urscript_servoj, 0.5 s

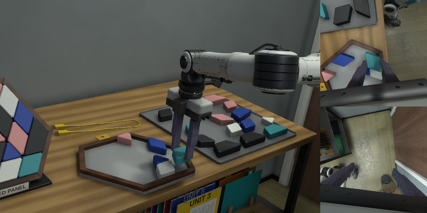R joints -40 125 36 75 118 -88 6, 483 -473 226, 0 0 -100, 0 -100 0, 128. L joints 69 121 -84 120 -86 75 -73, 202 543 69, -1 0 -100, -95 -31 1, 46. Torso joints 330. Base. Camera -821 1101 692, 83 -39 -39, -37 -92 11
servoj([-0.7020, 2.1792, 0.6265, 1.3087, 2.0513, -1.5331, 0.1119]) # right
rq_move(0) # right
servoj([1.2105, 2.1200, -1.4694, 2.0926, -1.5097, 1.3038, -1.2779]) # left
rq_move(164) # left
set_torso([0.330])
set_base([0.000, 0.000, 0.0000])

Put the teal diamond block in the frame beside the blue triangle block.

servoj([-0.6994, 2.1805, 0.6273, 1.3062, 2.0524, -1.5373, 0.1108]) # right
servoj([1.2052, 2.0916, -1.5499, 2.0840, -1.5563, 1.2282, -1.2598]) # left
rq_move(184) # left
set_torso([0.328])
set_base([0.000, 0.000, 0.0001])
